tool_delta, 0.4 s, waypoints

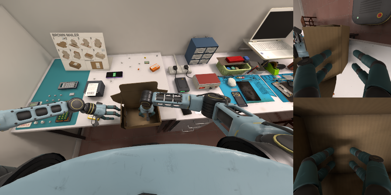R 1 668 252, 0 100 0, -99 0 -11, 34, tips 19 -25 131, 19 25 131, -19 25 131, -19 -25 131. L -197 587 215, 65 76 8, -75 65 -9, 48, tips 19 32 131, 19 -32 131, -19 -32 131, -19 32 132. Base. Camera 1485, 0 87 50, 100 0 0

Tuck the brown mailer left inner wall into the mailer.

R501499508500500500504t500501500i500504501m500501501r500500500 L500464526496501500501t500500500i500500500m500500500r500500500
